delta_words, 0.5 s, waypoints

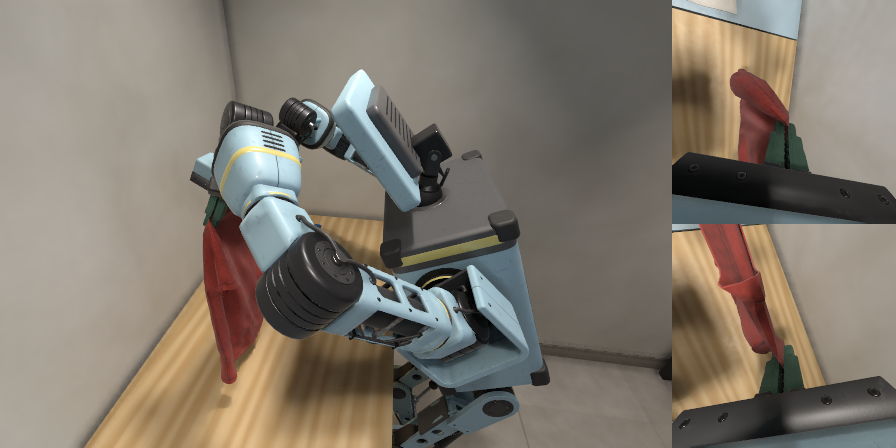R -192 419 837, -48 87 -11, -85 -44 29, 3. L -239 363 579, -44 90 2, -86 -43 26, 3. Base. Camera 1650, 0 54 84, 100 -1 0

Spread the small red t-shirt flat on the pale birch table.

R right 21 up 34 away 12 tipaway 8 ccw 7 tipright 3 open 3 L right 25 down 23 away 4 tipaway 9 ccw 5 tipright 3 close 3 B500500500
